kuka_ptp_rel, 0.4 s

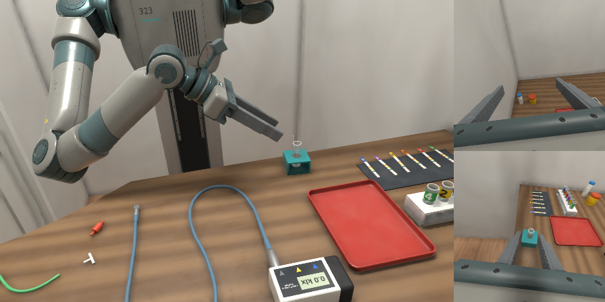R joints 54 8 -55 116 -117 76 0, 473 208 107, 3 79 -61, 100 -3 0, 42. L joints 137 -8 104 131 -56 -89 58, 559 529 380, 95 10 -30, 11 -99 3, 128. Torso joints 593. Camera 1103 66 468, -84 5 -54, 11 99 -8

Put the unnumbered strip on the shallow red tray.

R: PTP_REL {A1 -0.70, A2 -2.53, A3 -1.86, A4 -4.25, A5 -1.84, A6 -1.97, A7 -1.83}
R: GRIP(17.9)
